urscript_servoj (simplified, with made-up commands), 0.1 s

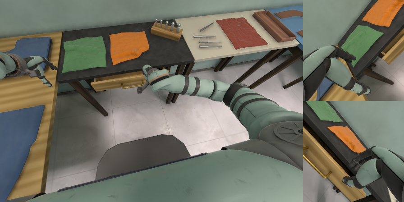R joints 44 37 -56 116 32 -94 97, 491 -81 842, 24 2 -97, 97 10 24, 26, tips 13 20 104, 18 58 105, 3 58 105. L joints 50 84 -45 121 77 -72 73, 490 302 951, 0 0 -100, -100 7 0, 70, tips 13 3 105, 20 -79 107, 5 -81 106. Torso joints 240. Base. Camera 124 -14 1343, 41 -12 -91, -21 -98 3
right: servoj([0.7614, 0.6490, -0.9806, 2.0226, 0.5546, -1.6490, 1.7005])
right: rq_move(174)
right: set_thumb([0.013, 0.020, 0.104])
right: set_index([0.018, 0.058, 0.105])
right: set_middle([0.003, 0.058, 0.105])
left: servoj([0.8677, 1.4621, -0.7917, 2.1113, 1.3517, -1.2490, 1.2756])
left: rq_move(33)
left: set_thumb([0.013, 0.003, 0.105])
left: set_index([0.020, -0.079, 0.107])
left: set_middle([0.005, -0.081, 0.106])
set_torso([0.240])
set_base([0.000, 0.000, 0.0000])

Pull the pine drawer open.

right: servoj([0.7342, 0.5489, -1.0683, 1.9128, 0.3519, -1.6019, 1.7750])
right: set_thumb([0.013, 0.020, 0.105])
right: set_middle([0.004, 0.058, 0.105])
left: servoj([0.8685, 1.4635, -0.7908, 2.1118, 1.3536, -1.2487, 1.2751])
left: rq_move(32)
left: set_index([0.020, -0.083, 0.105])
set_base([0.000, 0.000, 0.0001])
